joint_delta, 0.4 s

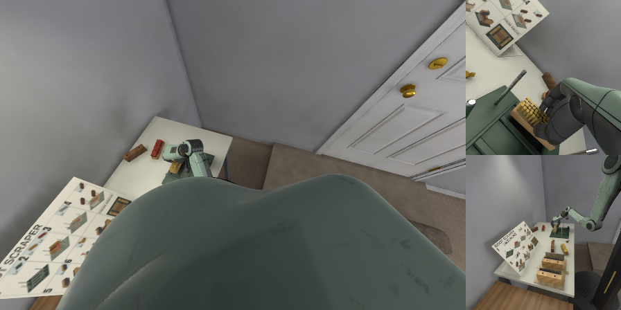R joints 12 3 102 35 -76 -61, 583 26 84, 19 2 -98, 67 73 15, 28, tips 20 33 148, 27 82 150, 5 80 149, -16 77 145. Torso joints 724. Base. Camera 84 -35 890, 39 -25 -89, -55 -83 0

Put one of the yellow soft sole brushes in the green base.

R498496476498521492485t500533488i500480494m501491497r500495498 B500500500
